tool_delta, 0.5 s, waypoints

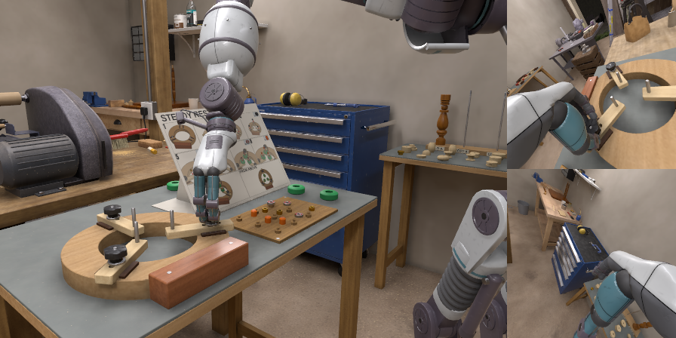R 534 -200 1516, 0 100 0, -5 0 100, 119, tips 21 -14 152, 30 130 154, 6 130 155. L -94 289 801, 0 100 0, 1 0 100, 30, tips 21 -31 153, 33 -81 154, 8 -83 155. Base. Camera 373, 0 24 97, 100 0 0

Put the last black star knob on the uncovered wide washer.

R501500500500500500500 L500500502501500619485t502477494i499509497m500512496 B500500500
